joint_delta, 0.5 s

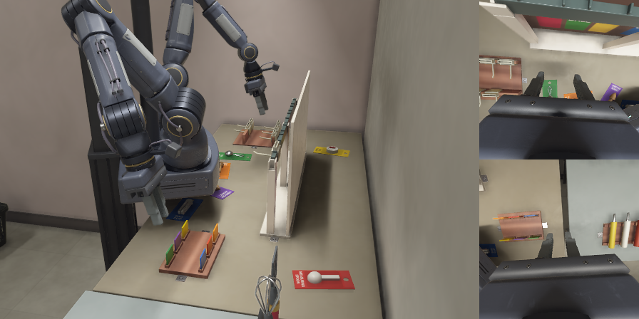R joints 16 -40 -78 121 -30 46 -61, -27 -503 223, 24 -11 -97, -40 -92 0, 24. L joints -5 15 -12 125 -12 25 -24, 400 224 219, 25 -16 -96, -43 -90 4, 59. Torso joints 567. Base. Camera -27 -1351 717, 19 90 -40, 98 -21 0

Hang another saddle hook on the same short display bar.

R501500500500500499500500 L790552566412627495169500 B500500500
